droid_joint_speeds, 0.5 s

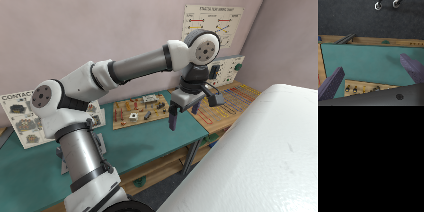R joints -4 113 56 119 52 105 53, 381 -293 289, 0 0 -100, 0 100 0, 110. Torso joints 610. Base. Head -40 39. Camera 235 -55 562, 60 -49 -63, -64 -77 0

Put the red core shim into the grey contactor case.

[0.00, 0.00, 0.00, 0.00, 0.00, 0.00, 0.00, 0.00, 0.000, 0.060, -0.183, -0.018, 0.00, 0.00]
